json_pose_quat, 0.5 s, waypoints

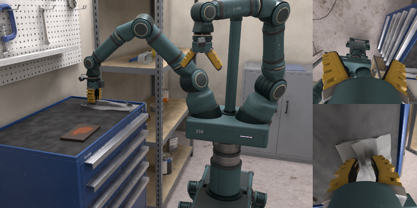R 157 -688 142, 0 0 -100, -100 7 0, 31. L 459 -74 393, 0 0 -100, 0 -100 0, 87. Camera 1574 128 604, -91 -30 -29, -32 95 0
{"right": {"position": [0.157, -0.688, 0.142], "rotation": [0.002, 0.682, -0.731, 0.000], "gripper": 0.031}, "left": {"position": [0.459, -0.074, 0.393], "rotation": [0.000, 1.000, 0.000, 0.000], "gripper": 0.087}}

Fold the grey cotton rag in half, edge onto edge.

{"right": {"position": [0.159, -0.618, 0.164], "rotation": [0.000, 0.693, -0.721, -0.002], "gripper": 0.029}}
